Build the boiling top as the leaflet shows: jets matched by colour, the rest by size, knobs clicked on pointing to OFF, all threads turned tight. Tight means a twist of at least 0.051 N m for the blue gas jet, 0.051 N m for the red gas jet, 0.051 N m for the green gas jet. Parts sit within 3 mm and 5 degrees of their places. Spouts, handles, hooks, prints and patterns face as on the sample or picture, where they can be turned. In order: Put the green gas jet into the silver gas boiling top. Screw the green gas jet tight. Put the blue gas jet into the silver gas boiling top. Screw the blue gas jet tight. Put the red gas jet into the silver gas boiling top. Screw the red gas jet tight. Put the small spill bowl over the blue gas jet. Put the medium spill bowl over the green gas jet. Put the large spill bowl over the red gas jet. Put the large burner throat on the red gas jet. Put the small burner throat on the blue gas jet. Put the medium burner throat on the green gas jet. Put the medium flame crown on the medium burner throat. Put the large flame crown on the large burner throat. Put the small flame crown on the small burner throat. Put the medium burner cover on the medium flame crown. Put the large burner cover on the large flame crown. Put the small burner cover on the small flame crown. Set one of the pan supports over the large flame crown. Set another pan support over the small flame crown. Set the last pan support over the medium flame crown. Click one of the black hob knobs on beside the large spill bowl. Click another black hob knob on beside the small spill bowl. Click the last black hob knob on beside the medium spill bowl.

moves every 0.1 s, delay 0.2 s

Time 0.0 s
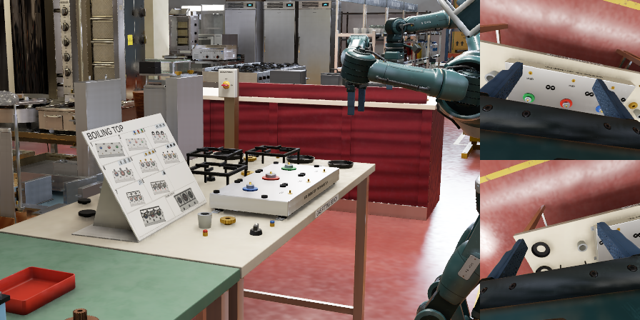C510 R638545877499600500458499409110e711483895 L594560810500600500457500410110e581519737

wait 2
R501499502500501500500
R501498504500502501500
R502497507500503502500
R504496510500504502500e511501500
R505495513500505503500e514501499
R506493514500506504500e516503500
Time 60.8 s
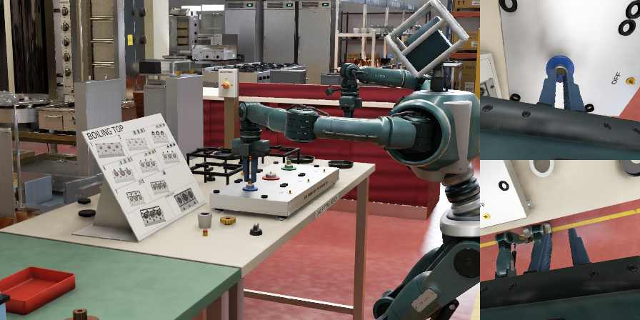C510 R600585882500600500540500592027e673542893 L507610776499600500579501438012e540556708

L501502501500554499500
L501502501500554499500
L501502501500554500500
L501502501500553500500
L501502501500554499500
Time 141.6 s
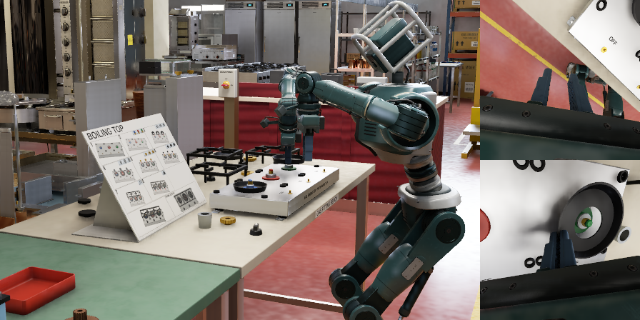C510 R542609843503593536510464593003e549541895 L547585737500600500495500600026e609553700

hold
R500500500
R500502500501500499500
R500503500502500498500
R500504500
R500504500
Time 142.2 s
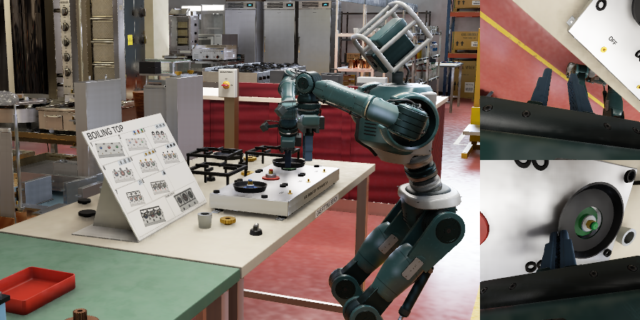C510 R542610843504593536510463593003e549541895 L547585737500600500495500600026e609553700

R500504500
R500504500
R500505500
R500505500
R500504500
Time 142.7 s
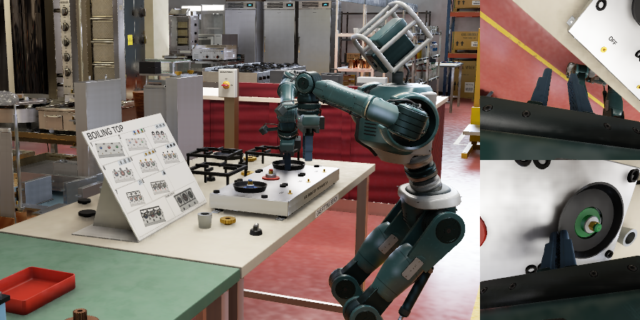C510 R542612843505593537510463592003e548543894 L547585737500600500495500600026e609553700

R500503500
R500500500
hold
hold
hold
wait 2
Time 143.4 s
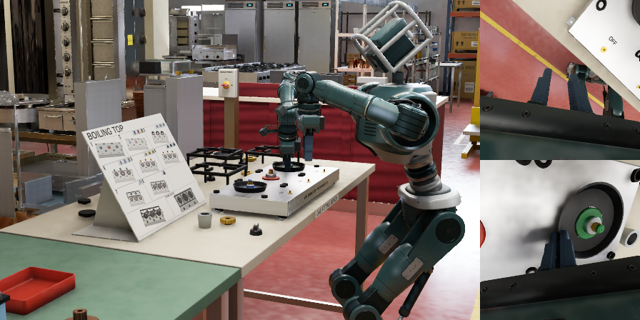C510 R542613843505593537510463592003e548543894 L547585737500600500495500600026e609553700

R500500500500500500513
hold
hold
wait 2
R500492500
R499480501500501501500
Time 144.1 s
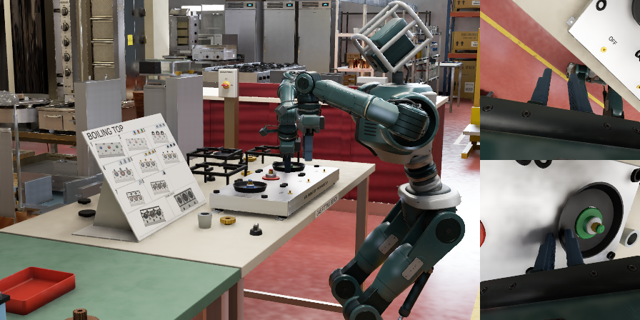C510 R542613843505593537510463592016e548543894 L547585737500600500495500600026e609553700

R496474514500504503500
R492477533500508505500
R488485547499512507500
R486491552498514508500
R486496553498515509500
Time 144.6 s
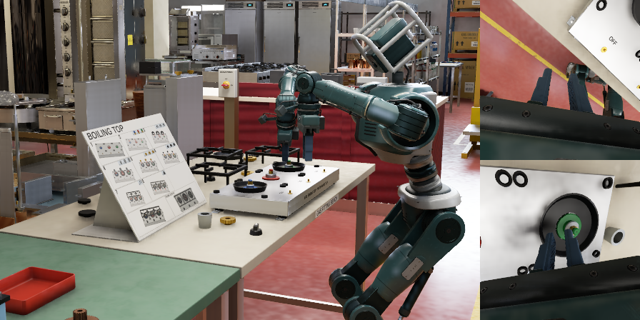C510 R538603854502593536522464591016e552537907 L547585737500600500495500600026e609553700

R486498554498516510500
R486499554498518511500
R486500554498519511500
R486500553497519510500e529505541
R486500553496519511500e531507538
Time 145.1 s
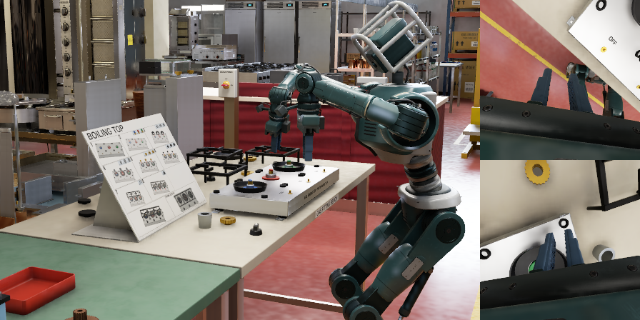C510 R531602883495595532554475580016e564538932 L547585737500600500495500600026e609553700

R486500553496520511500e532510536
R486501553496521511500e531513532
R485500553495521511500e532514529
R486500554495521511500e531515525
R486500553495521511500e529514521
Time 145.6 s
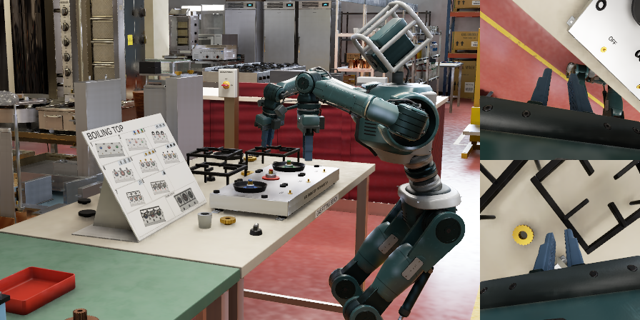C510 R523602911488595527583495556016e581544951 L547585737500600500495500600026e609553700

R486500553494522511500
R484500553494521510500
R482500552494521510500
R479500551494520510500
R478500550493519509500
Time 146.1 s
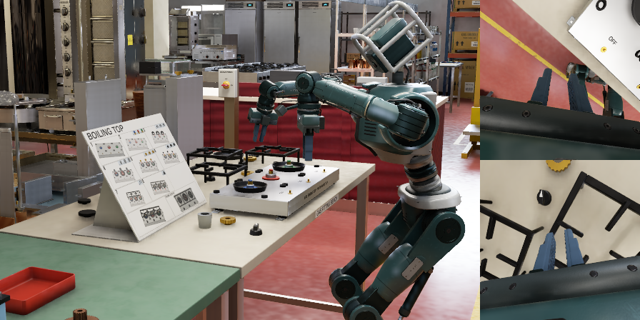C510 R515602939479595523597516519016e594551959 L547585737500600500495500600026e609553700

R479501550493518508500
R482503551493517508500
R487508552494516508500e502501501
R491513552494516507500
R494521546494515506500
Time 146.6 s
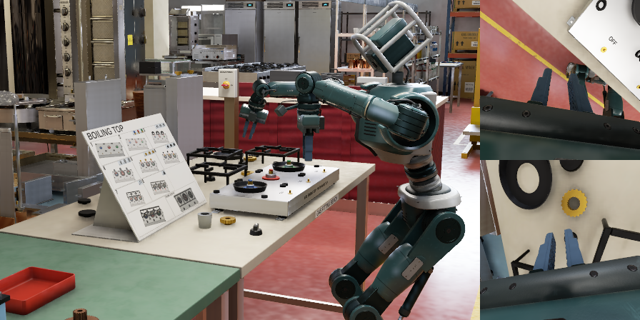C510 R506604966472594518594531484016e596554960 L547585737500600500495500600026e609553700

R498531538494513506500
R500533525495510505500
R500528512497507503500
R500518503499504502500
R500508500
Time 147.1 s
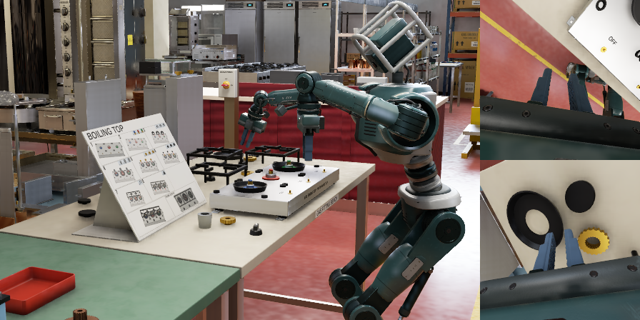C510 R504619983467593516585536461016e595557961 L547585737500600500495500600026e609553700

hold
hold
R499501499
R496507500499500500500
R493513501
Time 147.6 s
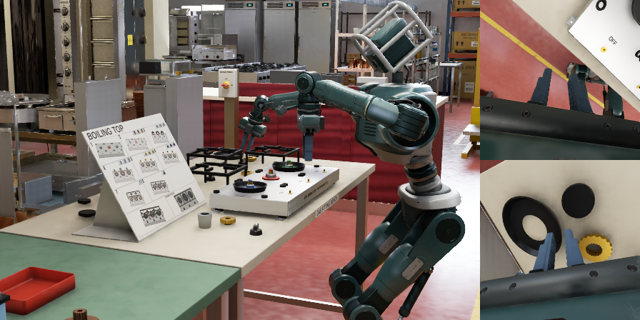C510 R504620983467593516584537460016e596558961 L547585737500600500495500600026e609553700

R494515502
R496512502
R498509502
R497507501
R498505500
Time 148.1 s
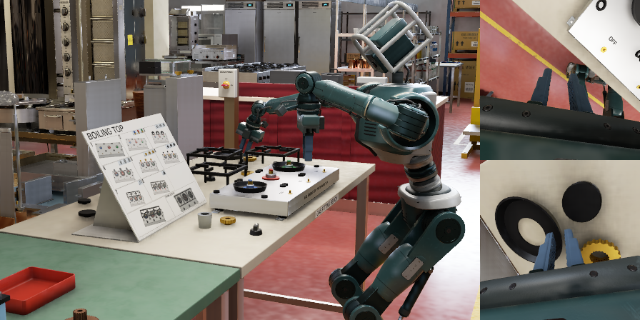C510 R502626984467593515584537460016e592559959 L547585737500600500495500600026e609553700

hold
hold
R500499500500500501484
hold
R500500500500500500500
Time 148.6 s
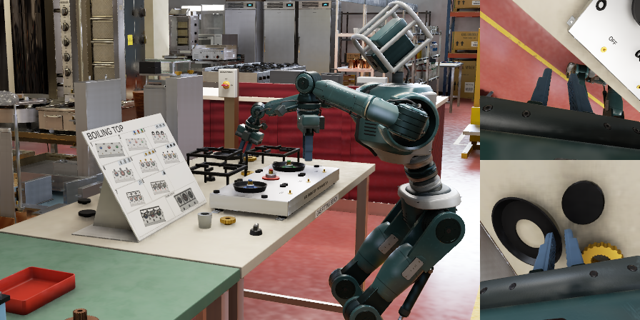C510 R501627984466593515584537460012e591560959 L547585737500600500495500600026e609553700

R500500500
hold
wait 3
R501501500
hold
hold
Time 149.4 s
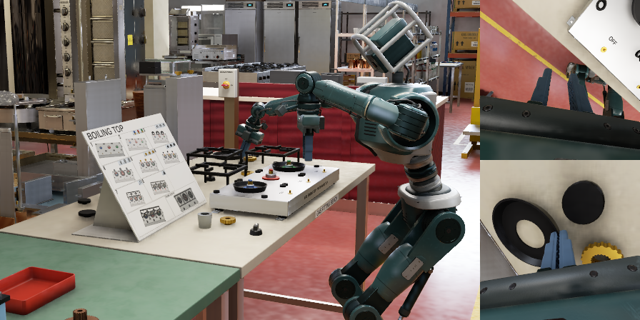C510 R501627984466593515584537460002e591560959 L547585737500600500495500600026e609553700

hold
R500487499500498499500
R501472497500496499500
R501458488500493499500
R503453478501491498500
R504457467501489497500
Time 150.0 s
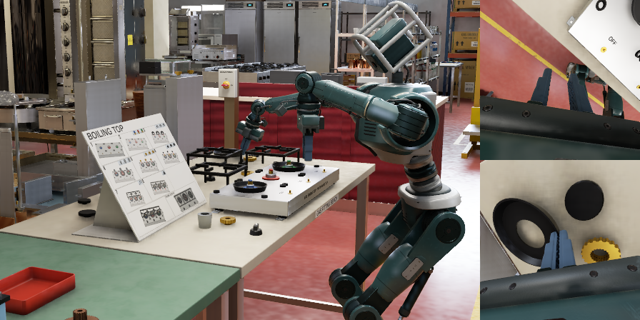C510 R502620983467593514586536463002e593558960 L547585737500600500495500600026e609553700

R503463459500488497500e506490501
R503471452499486497500e504491500
R504477448499485498500e500490499
R506483447500485497500e501495499
R508486446500485498500e499495499
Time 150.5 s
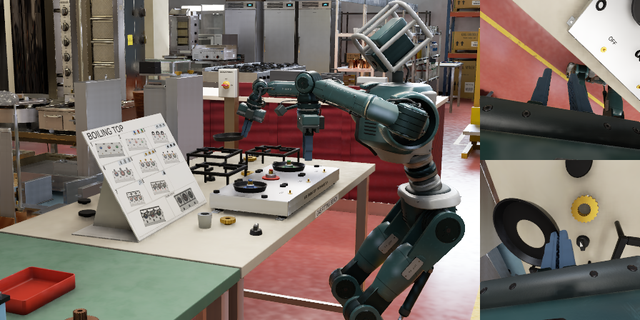C510 R504600963469595507593532484002e596553960 L547585737500600500495500600026e609553700

R511489445499484498500
R513491445499483498500
R516493445499483498500
R517496446499483499500
R516497445498482499500
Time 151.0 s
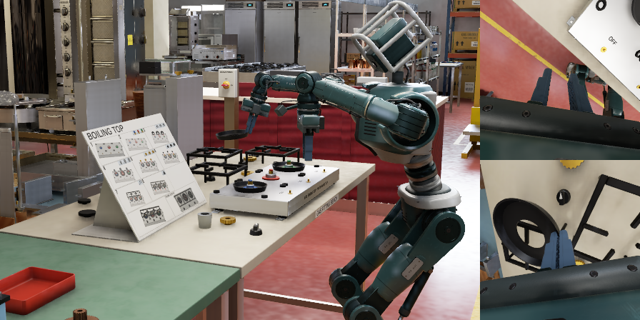C510 R509594934472596499595528511002e595551960 L547585737500600500495500600026e609553700

R513498444498482499500e490491494
R511498444498482499500
R511499444498482500500
R511500444498482501500
R511500444498483501500
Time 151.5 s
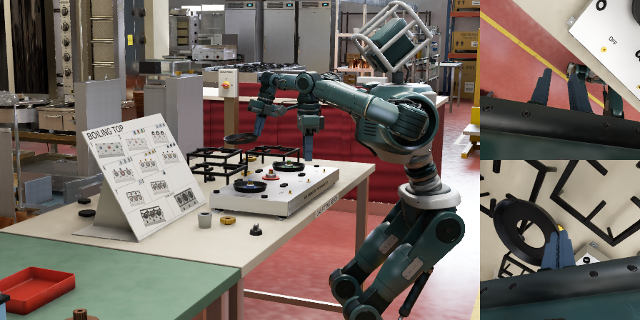C510 R517593905477596488587526541002e589547956 L547585737500600500495500600026e609553700

R511501445498483501500e478489483
R510501444498483502500
R510502444498484502500
R511503444497484502500
R511505445497485502500
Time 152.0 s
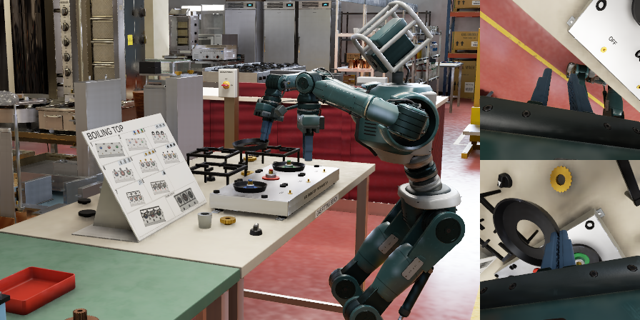C510 R523593876480596479570529565002e576542947 L547585737500600500495500600026e609553700

R511505445497486502500e475493471
R511508446498487502500e475493468
R510511446498487503500e475497466
R510516450498488503500e476503467
R509522456498490502500e479506469
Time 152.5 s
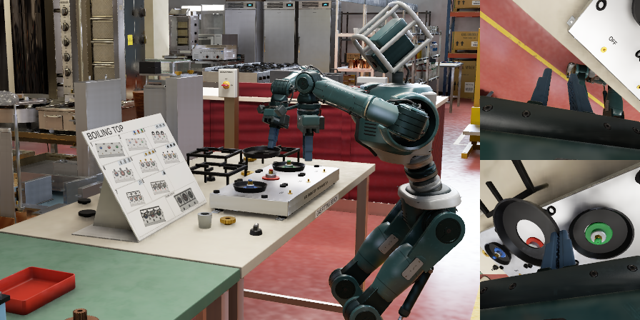C510 R529597847483594471550533580002e563539931 L547585737500600500495500600026e609553700

R506526471498493502500
R502525487498496501500
R501515498
R500506501
hold
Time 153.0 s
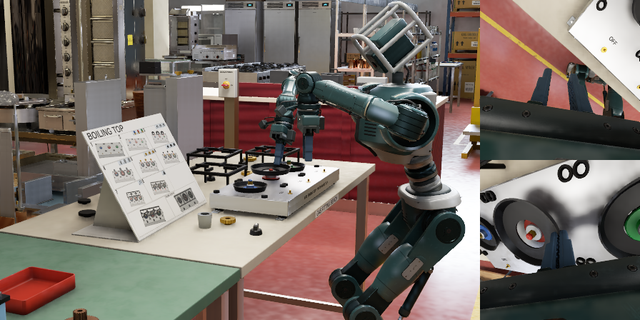C510 R532609831485593466537537585002e556544921 L547585737500600500495500600026e609553700

hold
R500499500
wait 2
R499499500
hold
R500499500
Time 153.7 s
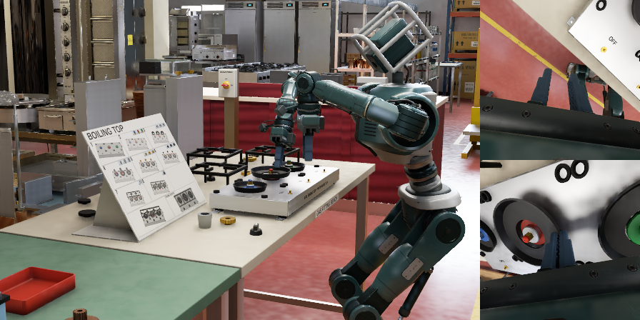C510 R531609831485593466537537585002e556544921 L547585737500600500495500600026e609553700

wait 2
R500500500499500501500
R501502500498500501500
R502504501498500500500
R502504501
R500504500
